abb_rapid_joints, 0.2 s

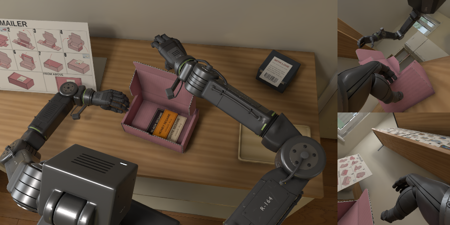R joints 98 25 -91 100 56 -24 44, 547 120 345, 32 50 -81, 42 69 59, 60, tips 12 3 105, 17 76 105, 3 75 105, -10 76 102, -23 76 91. L joints 10 47 -14 78 137 -76 -98, 452 256 67, 18 -74 -65, -15 63 -76, 31, tips 13 -18 105, 18 -61 105, 3 -61 105, -11 -61 102, -23 -63 92. Torso joints 770. Base. Camera 38 -197 1140, 39 24 -89, 42 -91 -6
T_ROB_R: MoveAbsJ [98.1,25.4,-90.8,100.3,55.6,-24.4,43.8], vmax, fine, tool0;
T_ROB_R: g_MoveTo 60.1;
T_ROB_R: Set_thumb [12.3,2.9,104.5];
T_ROB_R: Set_index [17.3,76.0,105.0];
T_ROB_R: Set_middle [3.3,75.3,105.2];
T_ROB_R: Set_ring [-10.3,76.2,102.1];
T_ROB_R: Set_little [-23.0,76.1,91.3];
T_ROB_L: MoveAbsJ [9.6,47.2,-14.2,78.0,137.1,-75.6,-98.4], vmax, fine, tool0;
T_ROB_L: g_MoveTo 30.5;
T_ROB_L: Set_thumb [12.7,-17.6,104.8];
T_ROB_L: Set_index [17.6,-60.6,105.1];
T_ROB_L: Set_middle [3.0,-60.8,105.0];
T_ROB_L: Set_ring [-10.8,-60.7,102.2];
T_ROB_L: Set_little [-22.9,-62.7,91.8];
Set_torso [769.5];
Set_base [0.0,0.0,0.0];

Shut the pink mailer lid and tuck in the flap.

T_ROB_R: MoveAbsJ [83.6,25.3,-77.9,107.4,24.8,-38.2,61.2], vmax, fine, tool0;
T_ROB_R: g_MoveTo 60.2;
T_ROB_R: Set_thumb [12.3,2.3,104.4];
T_ROB_R: Set_index [17.3,76.8,105.4];
T_ROB_R: Set_middle [3.3,74.7,105.2];
T_ROB_R: Set_ring [-10.3,76.4,102.1];
T_ROB_R: Set_little [-23.5,77.0,91.1];
T_ROB_L: MoveAbsJ [9.6,47.1,-14.7,77.8,136.3,-75.1,-98.3], vmax, fine, tool0;
T_ROB_L: g_MoveTo 15.8;
T_ROB_L: Set_thumb [12.8,-17.7,104.8];
T_ROB_L: Set_index [18.1,-54.7,104.2];
T_ROB_L: Set_middle [3.4,-48.0,101.2];
T_ROB_L: Set_ring [-10.9,-60.7,102.2];
T_ROB_L: Set_little [-22.9,-62.5,91.8];
